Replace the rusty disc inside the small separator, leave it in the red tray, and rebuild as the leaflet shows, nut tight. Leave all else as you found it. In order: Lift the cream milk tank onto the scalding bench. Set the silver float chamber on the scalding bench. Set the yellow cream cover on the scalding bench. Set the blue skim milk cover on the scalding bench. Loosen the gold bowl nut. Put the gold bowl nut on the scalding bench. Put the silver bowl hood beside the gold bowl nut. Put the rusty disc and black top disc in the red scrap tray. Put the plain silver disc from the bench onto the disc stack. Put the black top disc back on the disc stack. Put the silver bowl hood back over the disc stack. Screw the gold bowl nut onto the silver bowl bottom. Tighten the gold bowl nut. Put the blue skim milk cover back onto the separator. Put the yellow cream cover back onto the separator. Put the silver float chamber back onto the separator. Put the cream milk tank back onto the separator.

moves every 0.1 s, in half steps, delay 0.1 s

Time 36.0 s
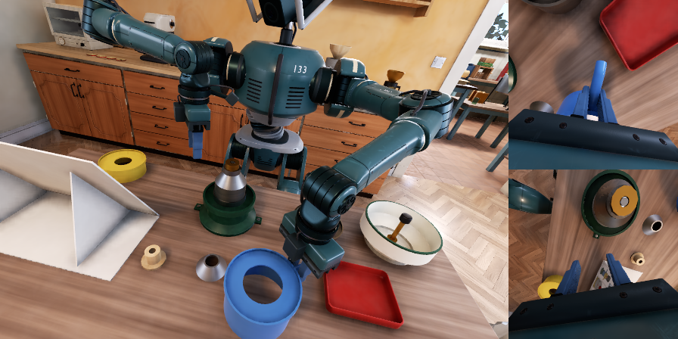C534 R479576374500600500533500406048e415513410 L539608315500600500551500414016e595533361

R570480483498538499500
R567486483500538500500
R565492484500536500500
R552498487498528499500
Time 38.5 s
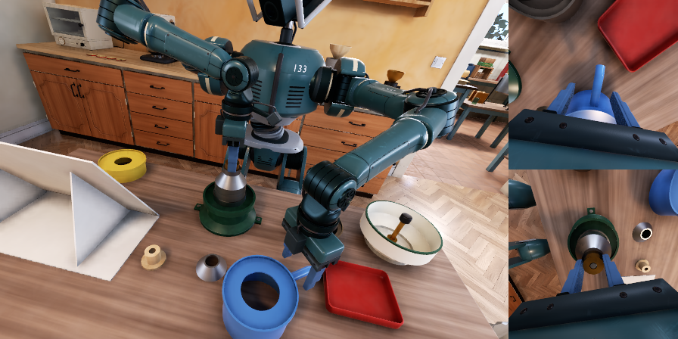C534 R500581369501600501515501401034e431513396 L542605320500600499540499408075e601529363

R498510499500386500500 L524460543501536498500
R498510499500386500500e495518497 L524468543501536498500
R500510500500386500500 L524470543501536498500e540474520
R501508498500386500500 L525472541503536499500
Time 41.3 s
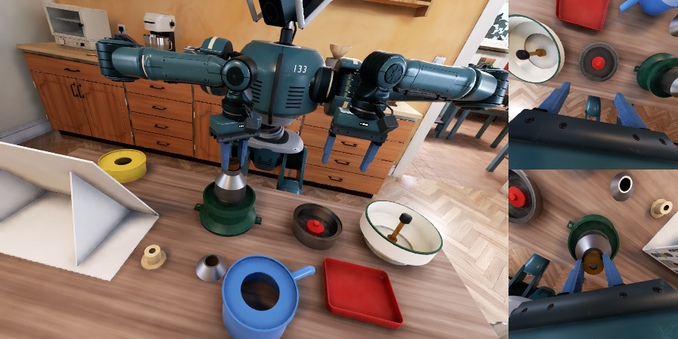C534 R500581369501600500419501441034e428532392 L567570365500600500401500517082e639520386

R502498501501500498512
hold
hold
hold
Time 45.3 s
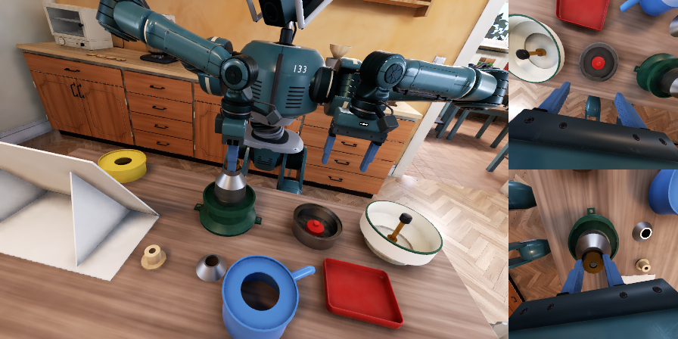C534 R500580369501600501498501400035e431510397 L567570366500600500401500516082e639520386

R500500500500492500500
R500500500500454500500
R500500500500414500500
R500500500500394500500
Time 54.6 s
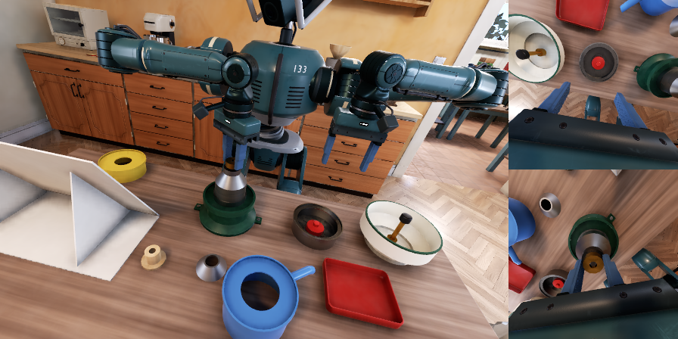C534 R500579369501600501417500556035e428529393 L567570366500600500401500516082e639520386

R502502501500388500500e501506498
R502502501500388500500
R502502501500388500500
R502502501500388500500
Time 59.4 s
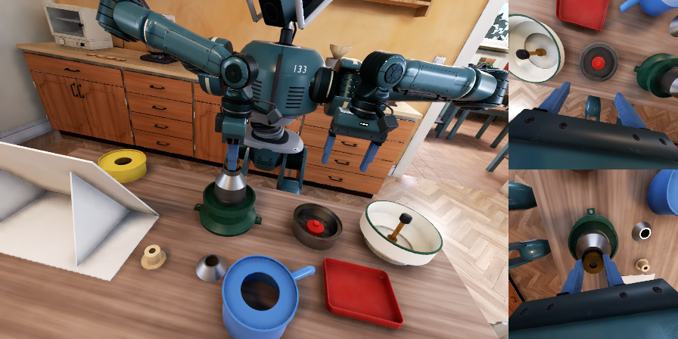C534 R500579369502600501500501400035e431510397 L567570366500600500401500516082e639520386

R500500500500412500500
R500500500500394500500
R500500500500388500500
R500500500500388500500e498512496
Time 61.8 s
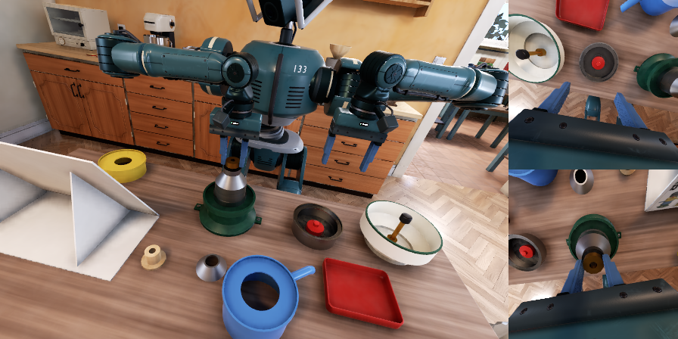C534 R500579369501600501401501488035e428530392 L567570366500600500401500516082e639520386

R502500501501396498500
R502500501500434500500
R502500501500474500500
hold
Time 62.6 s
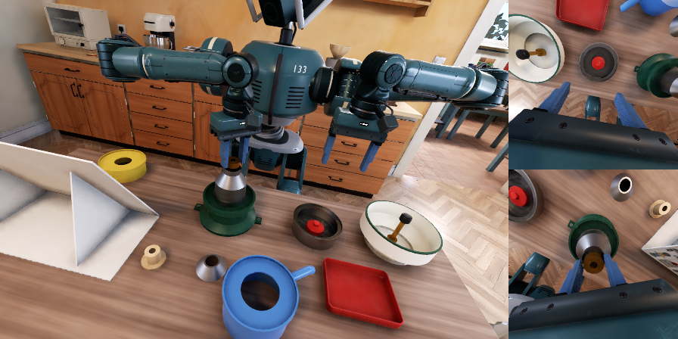C534 R500579369501600501419501441046e429532392 L567570366500600500401500516082e639520386

hold
R500500500500508500500
R500500500500546500500
R500500500500586500500e495486504
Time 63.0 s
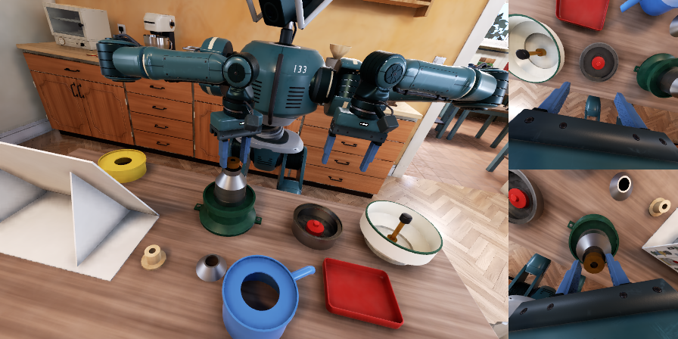C534 R500579369501600501412501453046e429532392 L567570366500600500401500516082e639520386

R500500500500606500500
R500500500500610500500
R500502500501612498500
R500500500501612498500e497484505
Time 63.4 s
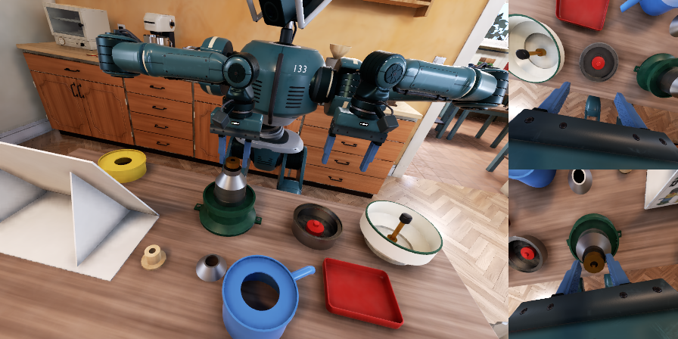C534 R500579369501600501409501540046e428530392 L567570366500600500401500516082e639520386

R500498500500612500500
R500498500500612500500
R500500500500610500500
R498500499500612500500
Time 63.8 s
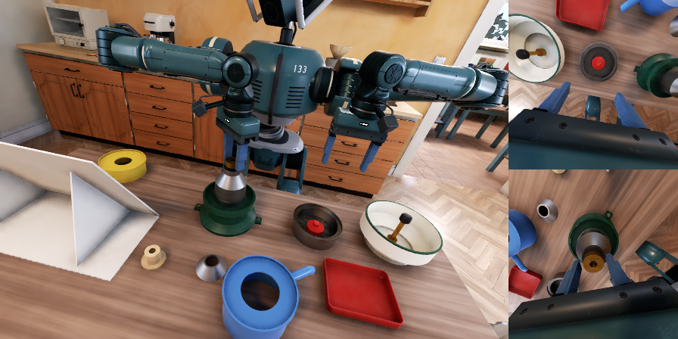C534 R500579369501600501458500591046e428526393 L567570366500600500401500516082e639520386

R500500500500612500500
R500500500500610500500e499482504
R500500500500610500500
R500500500500612500500
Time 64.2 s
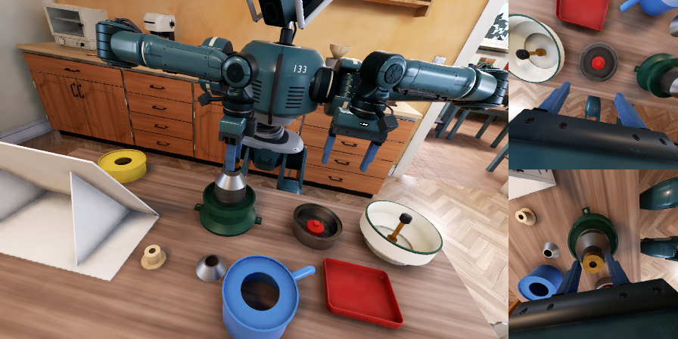C534 R500579369501600501538499593046e429523394 L567570366500600500401500516082e639520386

R500500500500612500500
R499500502500610500500e501480506
R500500500500610500500
R500500500500612500500
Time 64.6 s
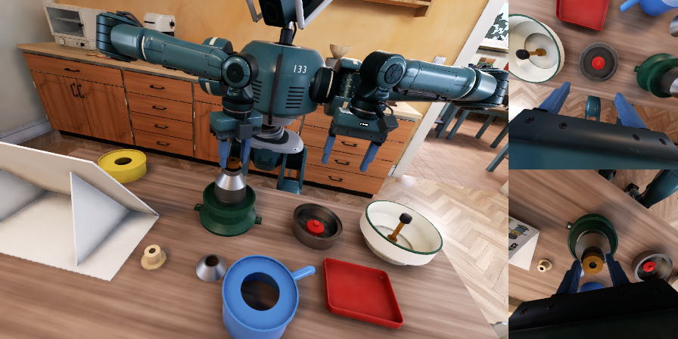C534 R500579369501600501594499535046e429520394 L567570366500600500401500516082e639520386

R500500500500612500500
R500500500500610500500e504478505
R500500500500612500500
R500498500500612500500
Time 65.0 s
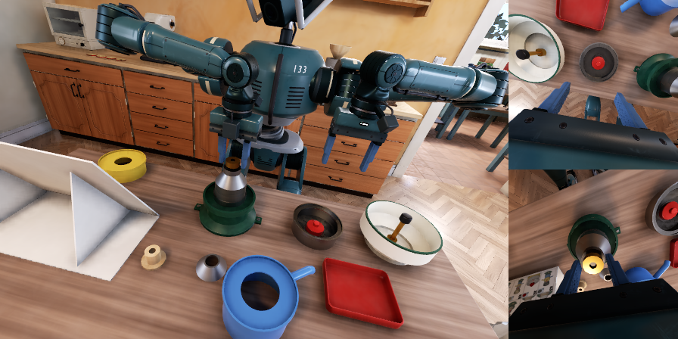C534 R500579369501600500589499455046e430516395 L567570366500600500401500516082e639520386

R500498500500612500500
R500500500500612500500e505476506
R500500500501612498500
R500500500501604498500
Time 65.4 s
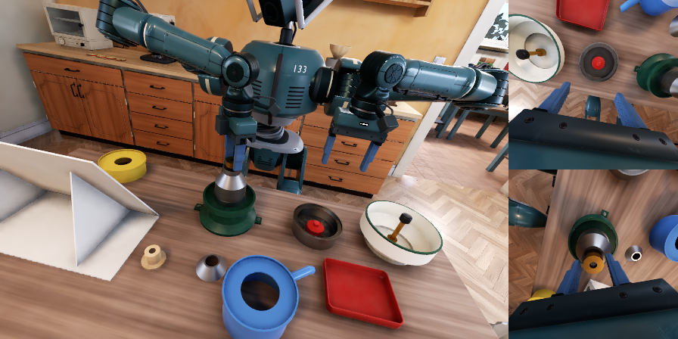C534 R500579369501600501527500404046e431511397 L567570366500600500401500516082e639520386

R498500499500564500500
R500500500500524500500
hold
R500500500500500500460
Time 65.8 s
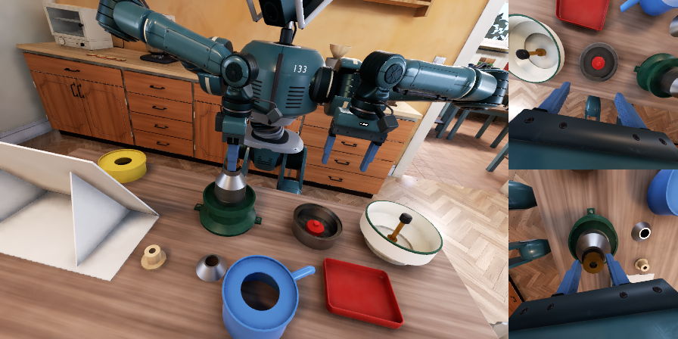C534 R500579369501600501498501400046e431510397 L567570366500600500401500516082e639520386

R500500500500500500460
R500500500500500500460
R500500500500500500464
hold
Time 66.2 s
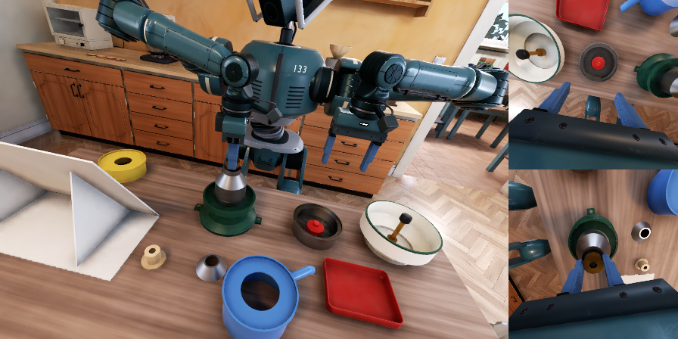C534 R500579369501600501498501400034e431510397 L567570366500600500401500516082e639520386

hold
R500500500500492500500
R500500500500454500500
R500500500500412500500
R500500500500392500500
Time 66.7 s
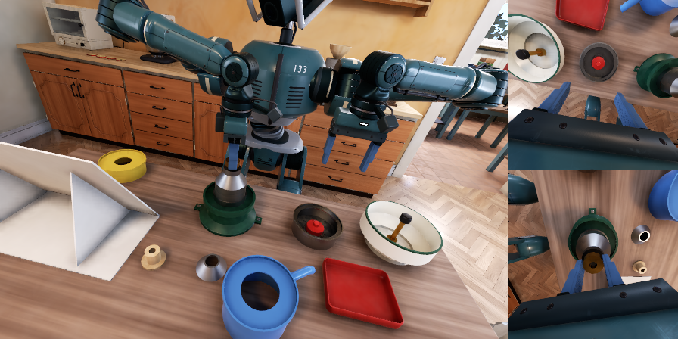C534 R500579369502600501521500402034e430512396 L567570366500600500401500516082e639520386

R500500500500390500500
R500500500500390500500e498514496
R500500500500390500500
R500500500500388500500
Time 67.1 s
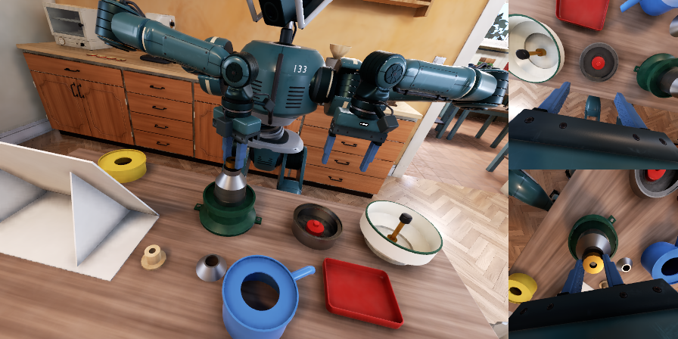C534 R500579369501600501585499448034e429516395 L567570366500600500401500516082e639520386

R500500500500386500500
R500500500498390499500
R500500500498388499500
R500500500500388500500e501512496
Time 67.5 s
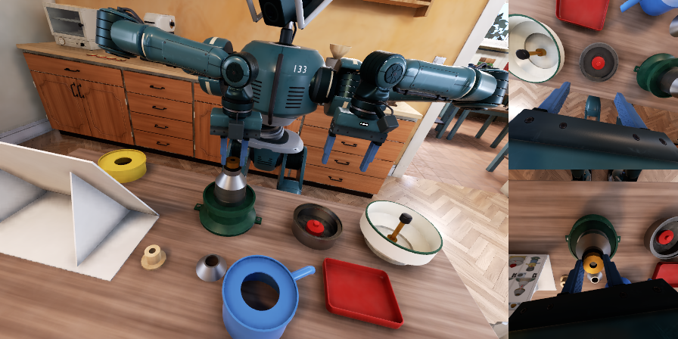C534 R500579369501600501596499528034e429521394 L567570366500600500401500516082e639520386

R502500501500388500500
R503500499498388499500
R503500499500388500500
R502500501500390500500
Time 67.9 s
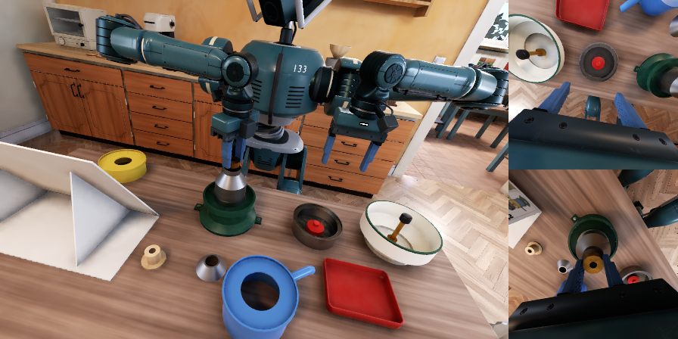C534 R500579369501600501545499589034e429524393 L567570365500600500401500516082e639520386

R502500501498388499500
R502500501499388497500e497508501
R502500501501390498500
R502500501500390500500
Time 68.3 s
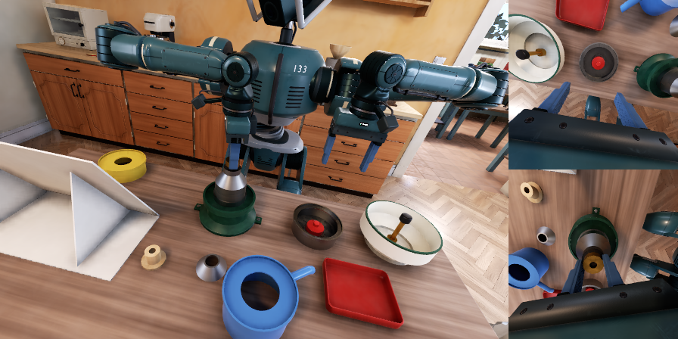C534 R500579369501600501465499594034e428526393 L567570366500600500401500516082e639520386

R502500501500388500500
R502500501500388500500
R502500501500388500500
R502500501501386498500
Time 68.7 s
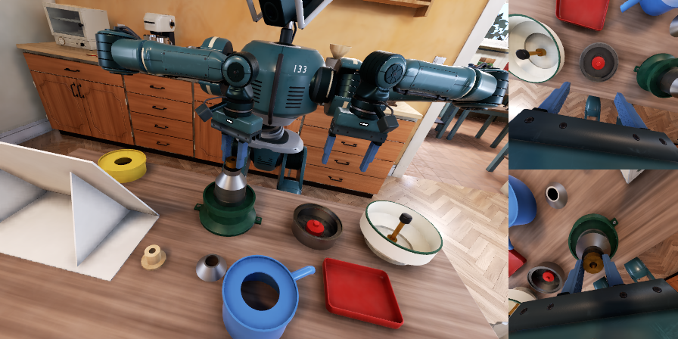C534 R500579369501600501408500538034e428530392 L567570366500600500401500516082e639520386

R502500501501388498500e501508498
R502500501500388500500
R502498501500396500500
R502488501500436500500
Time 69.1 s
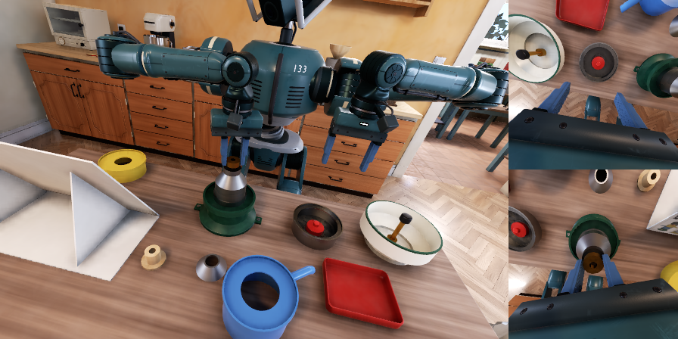C534 R500579369501600501409501458034e428532392 L567570366500600500401500516082e639520386

R502480501500476500500
R502482501
hold
hold
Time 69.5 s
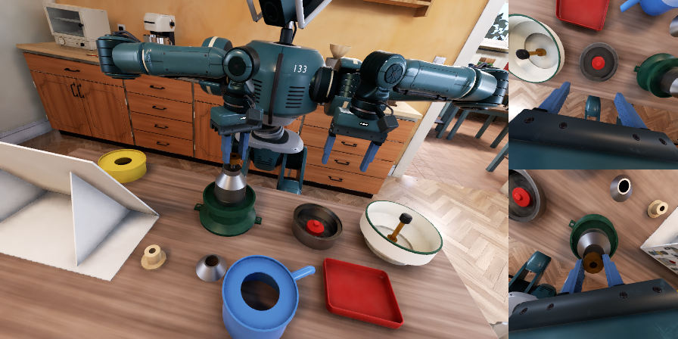C534 R500576369501600501419501441034e429531392 L567570366500600500401500516082e639520386

hold
hold
hold
R497500501
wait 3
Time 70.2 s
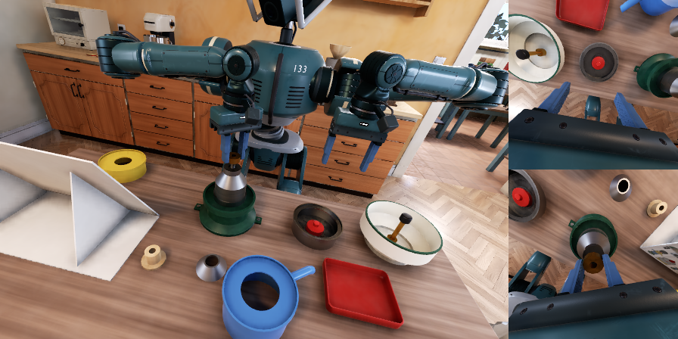C534 R500576369501600501419501441034e429531392 L567570366500600500401500516082e639520386

R500496500
R497492501
R484478509500504500500
R465470519500510500500
R440494534500516500500
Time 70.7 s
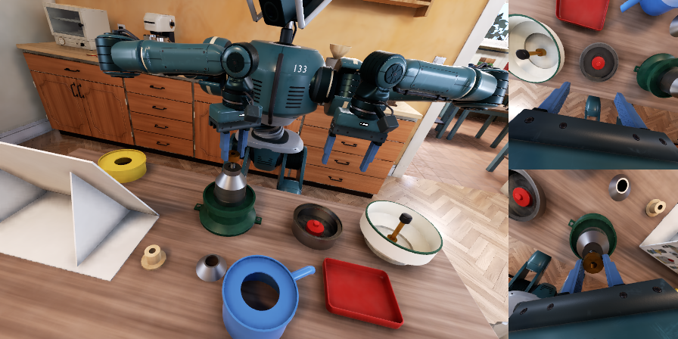C534 R497573371501600501418501443034e425529395 L567570365500600500401500516082e639520386

R423528542500520500500
R418554545502520501500
R422566543502520501500e431532572
R424570543501520503500e438528576
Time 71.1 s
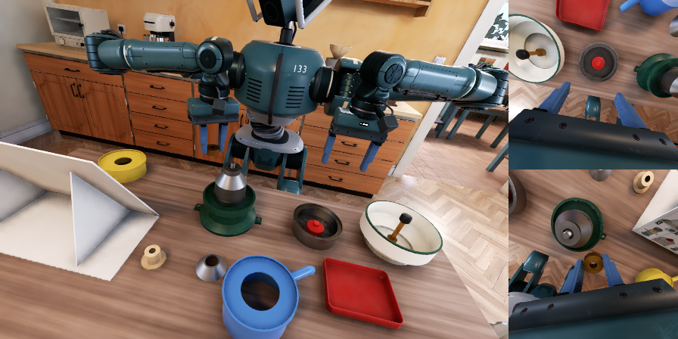C534 R481580379501600500411501455034e410535408 L567570366500600500401500516082e639520386

R427570542499520502500 Le499494502
R427570542500520500500
R424570543500520500500
R424572543502520501500
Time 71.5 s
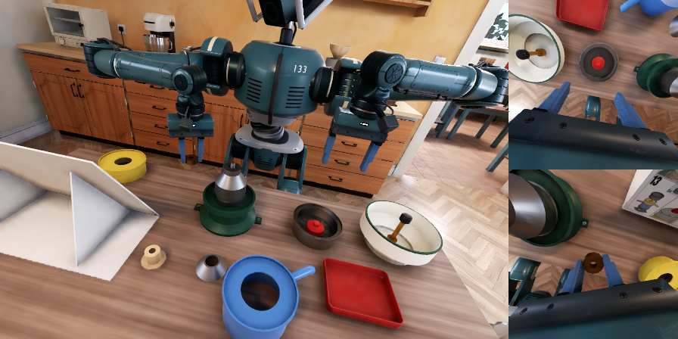C534 R466595388500600500405500469034e399541427 L567570366500600500401500516082e639519387

R426570541501518503500
R426570541499518502500
R428566541499518502500
R443552534500516500500
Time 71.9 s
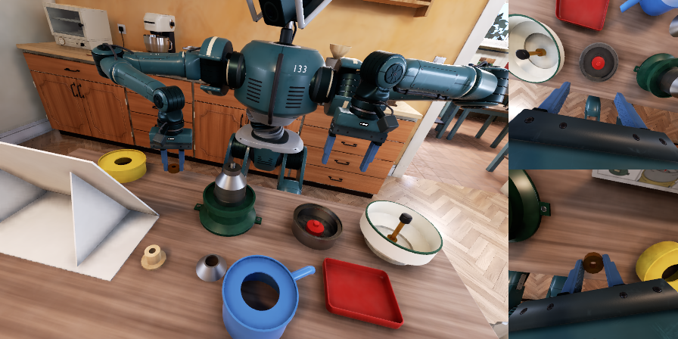C534 R450611397499600500401499483034e394544448 L567570366500600500401500516082e639519387

R460536523500512500500
R478518511
hold
R500500500
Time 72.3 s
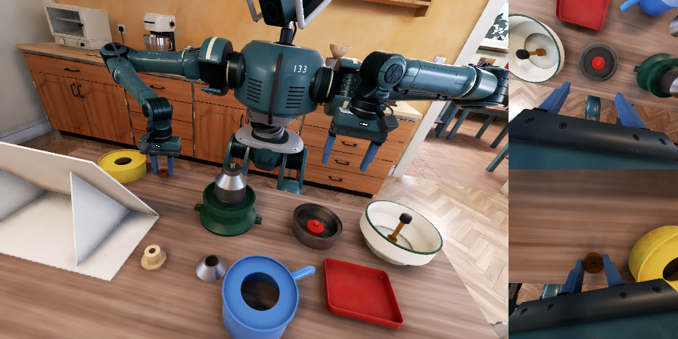C534 R442617401499600500400499490034e393544455 L567570366500600500401500516082e639519387

hold
R500500500
hold
R500504500
R502514501503500499500
R502522501
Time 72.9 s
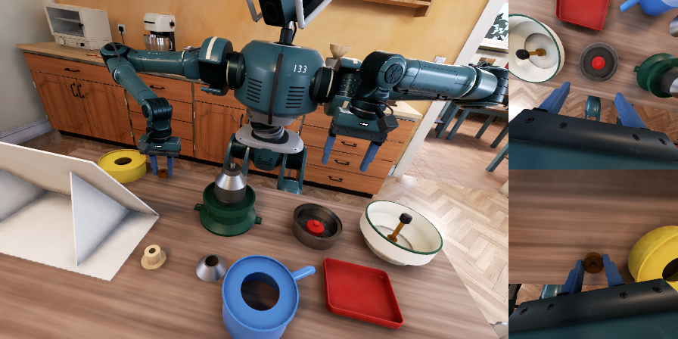C534 R442618401499600500400499490034e393545454 L567570366500600500401500516082e639519387

R500520500
R500514500
R500508500
R500504500500500500514
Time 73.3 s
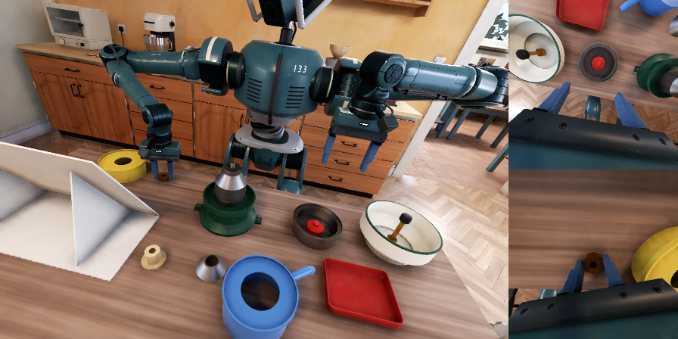C534 R442622402499600501400500490034e394545453 L567570366500600500401500516082e639519387

hold
hold
hold
R500490500
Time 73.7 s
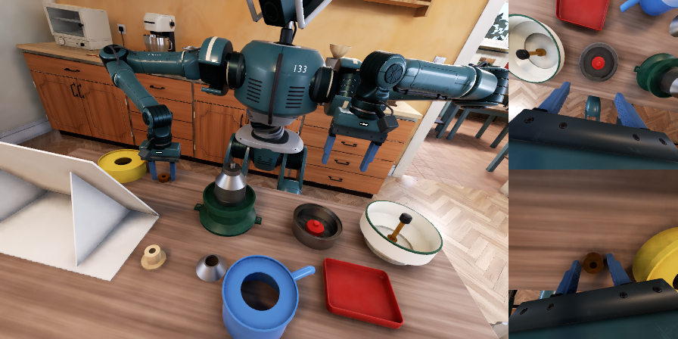C534 R442622401499600501400500490048e394545453 L567570366500600500401500516082e639519387

R500472500
R509446494500506500510
R527424485500516500500
R544418475500524500500
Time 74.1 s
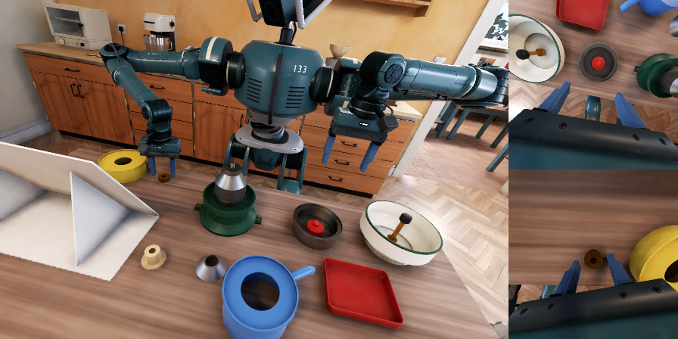C534 R444614401500600501400500493058e393544452 L567570366500600500401500516082e639519387

R558426469500532500500
R565434465500536500500e514484410
R568438462500538500500
R568438462500538500500
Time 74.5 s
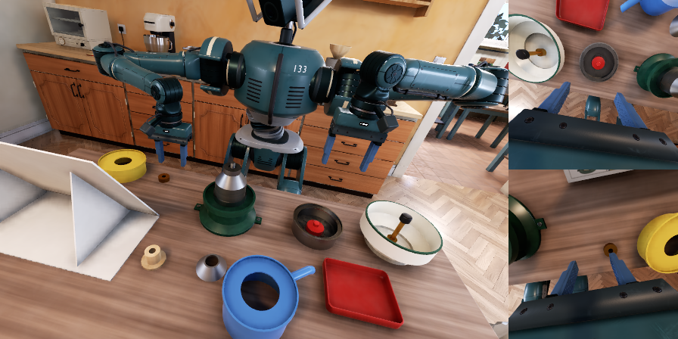C534 R456598394500600501401499517058e396541435 L567570366500600500401500516082e639520387

R568440464498538499500
R567440463497538501500
R568440462500538500500
R568440462500538500500
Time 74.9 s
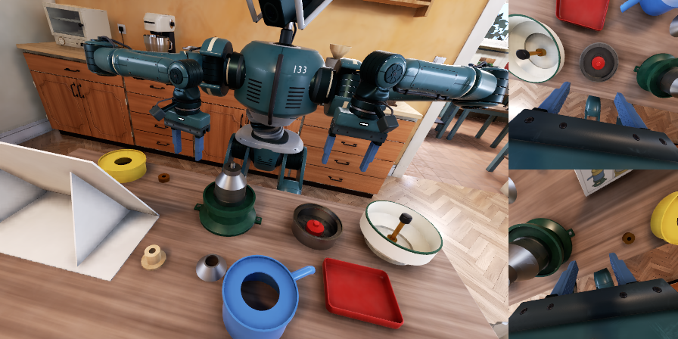C534 R471585386499600501410499544058e405536416 L567570366500600500401500516082e639520387

R567440463498538499500
R568450464498538499500
R568468464498538499500e559466443
R567486463498538499500
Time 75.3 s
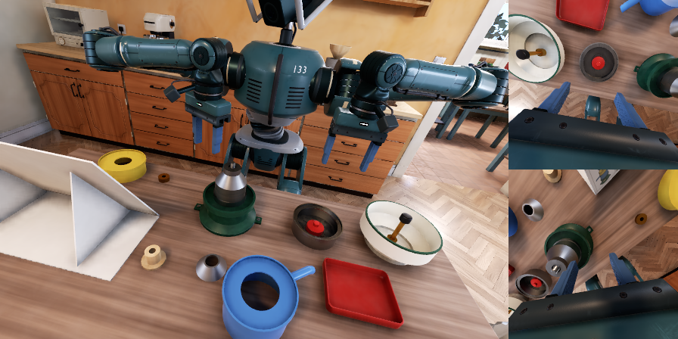C534 R485574378500600501426499567058e417529402 L567570366500600500401500516082e639519387

R565496462498536499500
R556500468498532499500
R544500475498524499500
R526500487500514500500
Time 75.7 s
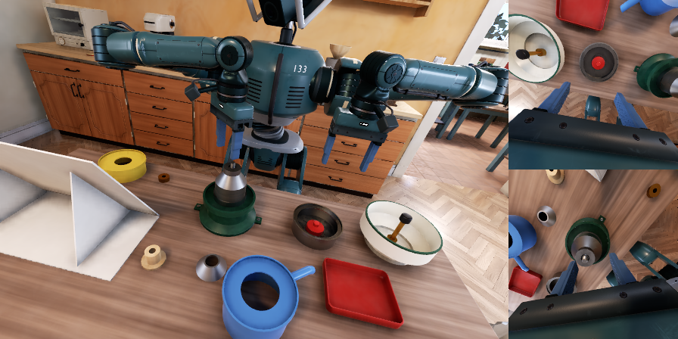C534 R498573371500600500445500584058e428526393 L567570365500600500401500516082e639519387

R511500495500506500500
hold
R500500500
hold
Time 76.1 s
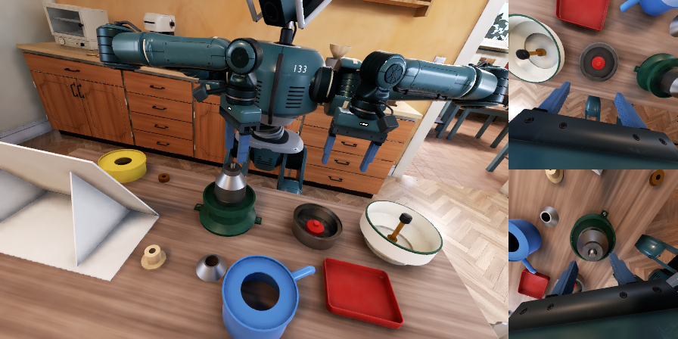C534 R500573370500600500449500586058e429526392 L567570366500600500401500516082e639519387

R498508499
R497522498
R495536497501500498500
R497544498
R499542502
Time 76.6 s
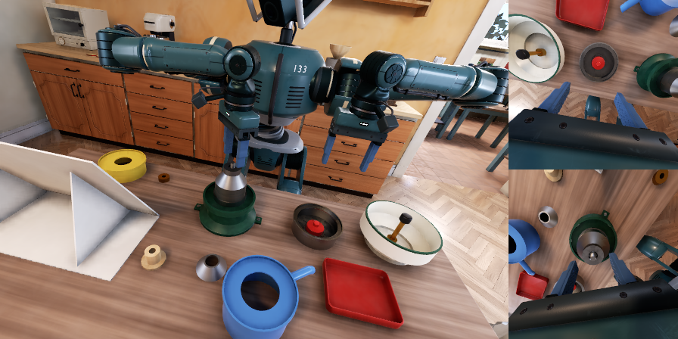C534 R500578369501600501449500586058e428530392 L567570366500600500401500516082e639519387

R499532502
R500520500
hold
hold
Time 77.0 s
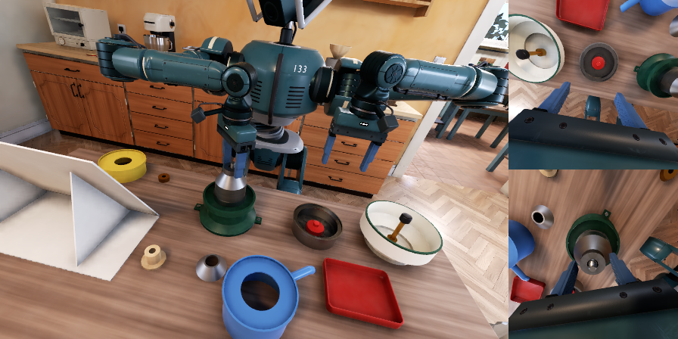C534 R500584369501600501449500586058e428532392 L567570366500600500401500516082e639519387

R500498500500500500460
R500500500500500500460
R500500500500500500460
R500500500500500500460
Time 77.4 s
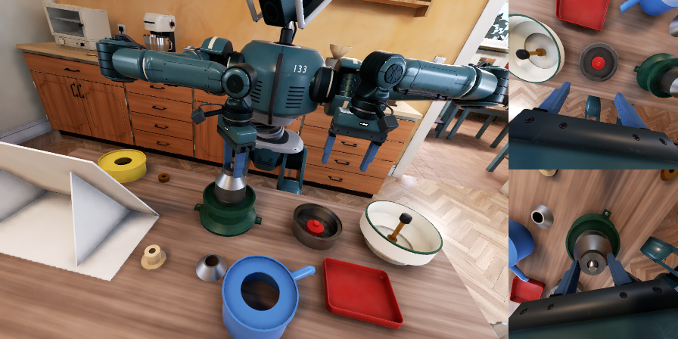C534 R500584369501600501449500586043e428532392 L567570366500600500401500516082e639519387

R500500500500500500490
R500500500500500500490
R500496500500500500490
R500476500
R500450500
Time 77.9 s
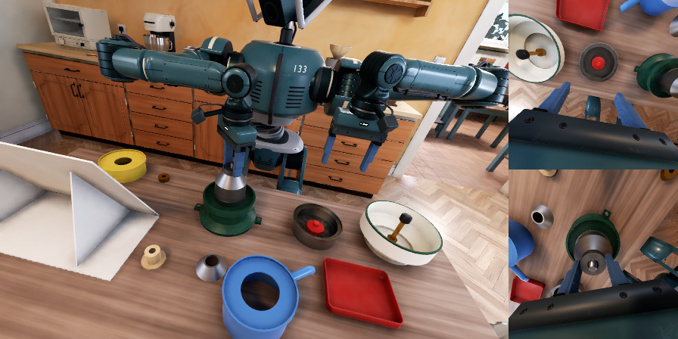C534 R500582369501600501449500586043e428531392 L567570365500600500401500516082e639519387

R500424500
R500408500
R501400498e510446507
R496404499e508448510 L497500501
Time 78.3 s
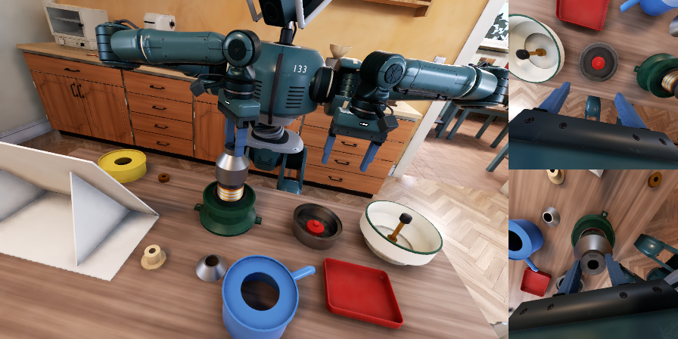C534 R500564369501600501449500586043e430522393 L567570366500600500401500516082e639519387

R467424506500496500500e481454528 L479500502
R433454512500492500500e453466548 L454502503
R409498515500488500500e429500558 L426504502
R404536516500486500500 L403504504
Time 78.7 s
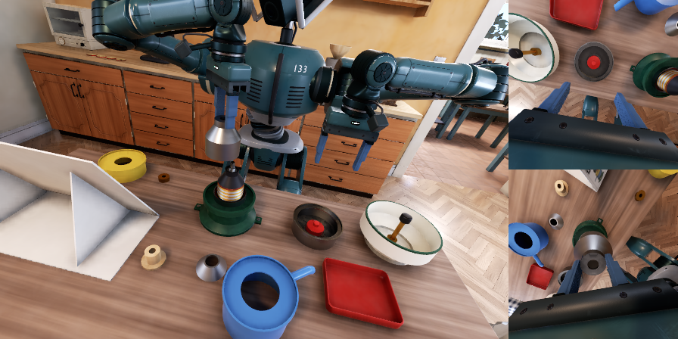C534 R488554371501600500444500583043e421516402 L558571366500600500401500516082e631517381

R410564514502488501500 L395504505
R419576515501490503500 L393506504e398478451
R425582514499490502500 L393506504e396480460
R425584514500490500500 L392504506e396484467
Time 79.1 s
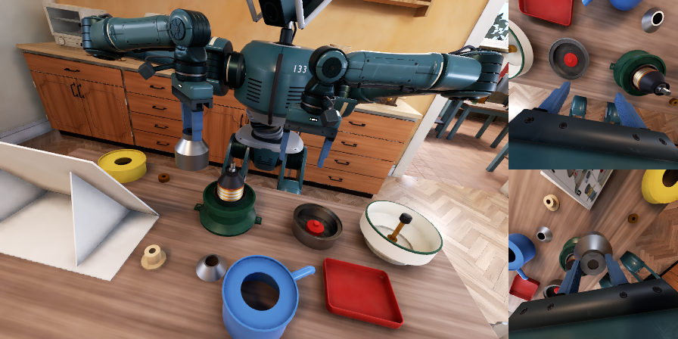C534 R470570374500600500437500578043e407527414 L535572367500600500401500516082e609512370

R425586514500490500500 L392504506e394492473
R428584513500490500500 L395504505e394498481
R428584513500490500500 L393508504e394502488
R430578513502490501500 L400512504e401504495
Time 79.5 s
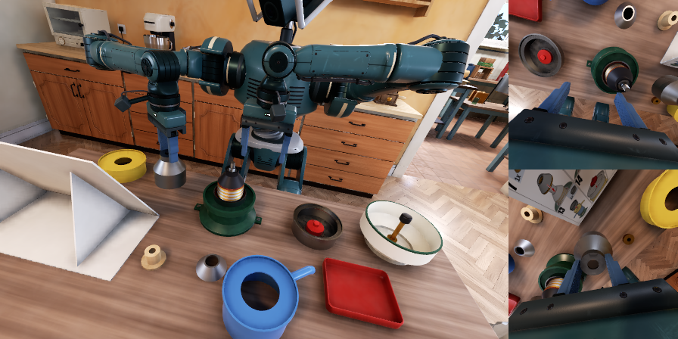C534 R454588377501600500432500573043e399537428 L512573368500600500401500516082e586511366

R443564512501492503500 L423518503
R458546508499494502500 L448522501
R481522504 L477514499
R494506501 L493504500
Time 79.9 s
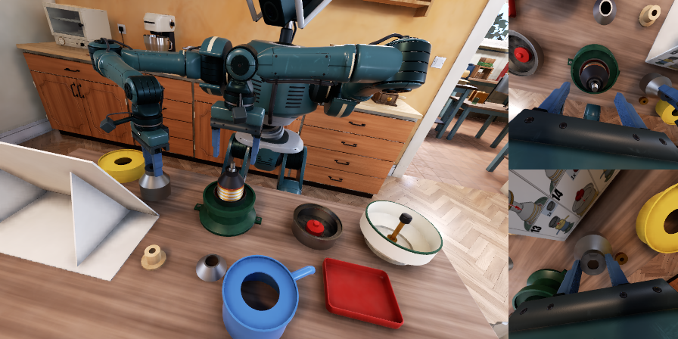C534 R445599379500600500428500570043e396540436 L500577368500600500401500516082e574513366

L500500500
hold
L501504498
L501522498
